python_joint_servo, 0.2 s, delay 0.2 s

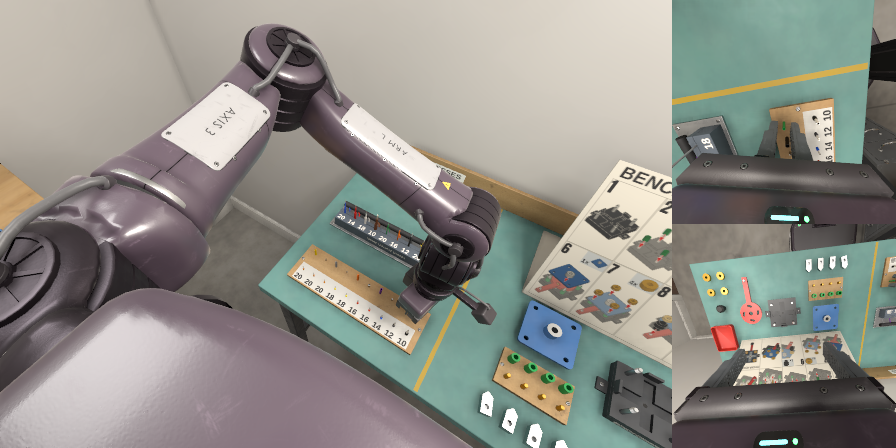R joints -25 140 23 98 -70 42 127, 482 -353 322, 0 0 -100, 0 100 0, 110. L joints 91 17 -116 103 -65 -5 -110, 393 40 30, -1 0 -100, -97 25 1, 17. Torso joints 820. Base. Head 35 54. Camera 116 40 641, 47 33 -81, 57 -82 0
right.servo_j([-0.432, 2.443, 0.406, 1.712, -1.226, 0.730, 2.220])
right.gripper.move(0.110)
left.servo_j([1.588, 0.303, -2.022, 1.802, -1.132, -0.082, -1.916])
left.gripper.move(0.017)
torso.move(0.820)
base.move(0.000, 0.000, 0.000)
head.move(0.610, 0.949)

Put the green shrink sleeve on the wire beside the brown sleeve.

left.servo_j([1.588, 0.303, -2.022, 1.801, -1.132, -0.081, -1.916])
left.gripper.move(0.000)
head.move(0.608, 0.949)
